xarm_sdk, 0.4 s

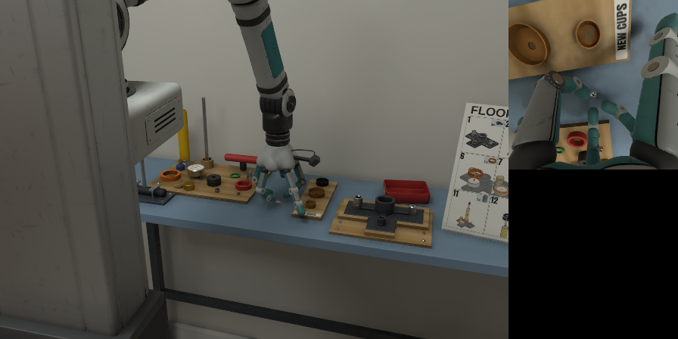R 578 -168 780, 0 0 -100, -40 92 0, 26, tips 0 -21 133, 111 -36 131, 12 17 133, -12 17 132, -113 -37 129. Base. Camera -592 -443 1356, 89 26 -38, 27 -96 -2
arm.set_servo_cartesian([577.8, -167.7, 779.9, 180.0, -0.2, -156.2])
arm.set_gripper_position(138)
arm.move_thumb(0.0, -20.9, 132.7)
arm.move_index(111.4, -35.8, 130.7)
arm.move_middle(12.4, 16.6, 132.6)
arm.move_ring(-12.4, 16.7, 132.5)
arm.move_little(-113.0, -36.9, 129.0)
base.move(0.0, 0.0, 0.0)

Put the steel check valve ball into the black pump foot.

arm.set_servo_cartesian([577.8, -167.7, 757.2, 180.0, -0.2, -156.2])
arm.set_gripper_position(139)
arm.move_thumb(0.0, -20.7, 132.8)
arm.move_index(113.6, -36.5, 128.4)
arm.move_middle(12.7, 16.7, 132.7)
arm.move_ring(-12.6, 16.8, 132.4)
arm.move_little(-113.0, -37.1, 129.1)
